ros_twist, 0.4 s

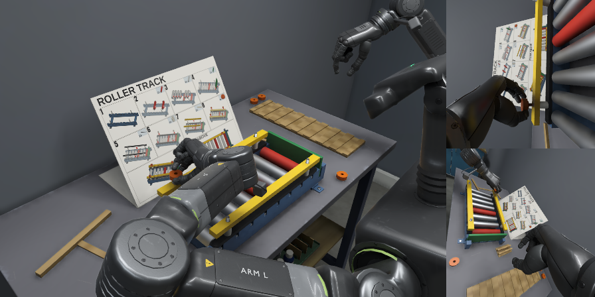R 447 -349 283, 11 14 -98, 64 75 17, 13, tips 15 27 125, 15 66 125, 7 43 74, -10 40 66, -21 39 59. L 556 166 140, 62 39 -68, -68 70 -23, 22, tips 14 -26 124, 24 -64 126, 6 -63 126, -10 -43 56, -22 -41 51. Base. Camera 1 607 693, 57 -60 -56, -72 -70 2

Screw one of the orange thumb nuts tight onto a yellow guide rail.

right_twist: {linear: {x: 0.000, y: 0.000, z: 0.000}, angular: {x: 0.00, y: 0.00, z: 0.00}}
right_gripper: {position: 0.013}
right_thumb: {thumb_x: 0.000, thumb_y: 0.000, thumb_z: 0.000}
right_index: {index_x: 0.000, index_y: 0.000, index_z: 0.000}
right_middle: {middle_x: 0.000, middle_y: 0.000, middle_z: 0.000}
right_ring: {ring_x: 0.000, ring_y: 0.000, ring_z: 0.000}
right_little: {little_x: 0.000, little_y: 0.000, little_z: 0.000}
left_twist: {linear: {x: 0.003, y: 0.002, z: -0.025}, angular: {x: 0.00, y: 0.00, z: 0.00}}
left_gripper: {position: 0.007}
left_thumb: {thumb_x: 0.000, thumb_y: 0.000, thumb_z: 0.000}
left_index: {index_x: 0.000, index_y: 0.000, index_z: 0.000}
left_middle: {middle_x: 0.000, middle_y: 0.003, middle_z: -0.001}
left_ring: {ring_x: 0.000, ring_y: 0.000, ring_z: 0.000}
left_little: {little_x: 0.000, little_y: 0.000, little_z: 0.000}
cmd_vel: {linear: {x: 0.000, y: 0.000}, angular: {z: 0.000}}
